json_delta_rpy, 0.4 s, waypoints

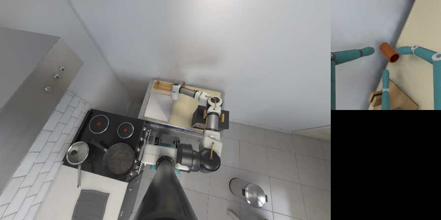R 758 -81 76, 78 -24 -57, -55 17 -82, 53, tips 0 -33 199, 28 16 200, -28 16 200. Camera 34 3 1132, 36 5 -93, 14 -99 0

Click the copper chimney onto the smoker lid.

{"arm": {"position": {"x": 35.0, "y": -8.0, "z": -40.0}, "rotation": {"roll": 0.1, "pitch": 0.0, "yaw": 0.1}, "index": {"index_x": 0.1, "index_y": 0.0, "index_z": -0.1}, "middle": {"middle_x": -0.2, "middle_y": 0.0, "middle_z": -0.1}}}
